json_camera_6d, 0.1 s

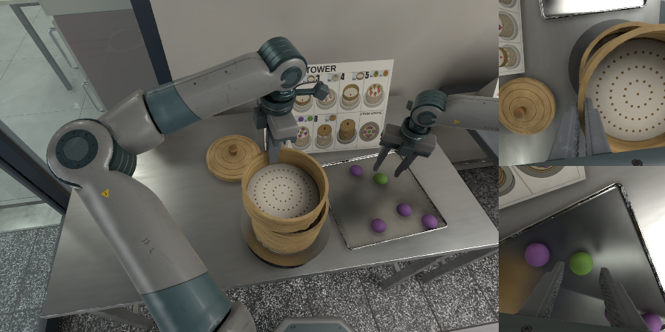R 436 11 884, 1 58 82, 93 29 -22, 53. L 56 -26 689, 1 57 82, 26 79 -55, 8. Base. Camera 802, -1 -57 -82
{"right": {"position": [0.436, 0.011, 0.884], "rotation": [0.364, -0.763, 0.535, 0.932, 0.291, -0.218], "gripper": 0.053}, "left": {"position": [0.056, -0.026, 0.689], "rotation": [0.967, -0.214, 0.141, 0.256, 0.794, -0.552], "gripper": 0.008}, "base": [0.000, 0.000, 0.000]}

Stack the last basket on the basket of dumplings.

{"right": {"position": [0.436, 0.011, 0.884], "rotation": [0.364, -0.763, 0.535, 0.932, 0.291, -0.218], "gripper": 0.053}, "left": {"position": [0.077, -0.023, 0.699], "rotation": [0.967, -0.215, 0.133, 0.253, 0.792, -0.556], "gripper": 0.000}, "base": [0.000, 0.000, 0.000]}
